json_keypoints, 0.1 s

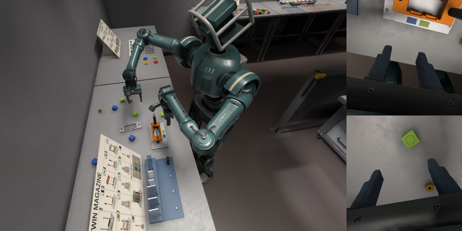R 422 -298 126, 0 0 -100, 94 -34 0, 72. L 340 19 182, 1 -1 -100, -34 -94 0, 40. Base. Camera 626 580 919, -34 -58 -74, -86 51 -1
{"right": {"points": [421.8, -298.2, 246.0, 378.8, -283.0, 126.0, 465.0, -313.9, 126.1]}, "left": {"points": [338.2, 19.8, 302.4, 329.4, -8.9, 182.4, 349.7, 47.3, 182.4]}, "base": [0.0, 0.0, 0.000]}

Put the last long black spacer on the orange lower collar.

{"right": {"points": [421.8, -298.2, 246.0, 378.8, -283.1, 125.9, 465.1, -314.0, 126.1]}, "left": {"points": [351.9, 79.8, 301.2, 342.3, 51.8, 181.1, 362.6, 108.0, 181.3]}, "base": [-0.2, 0.0, 0.000]}
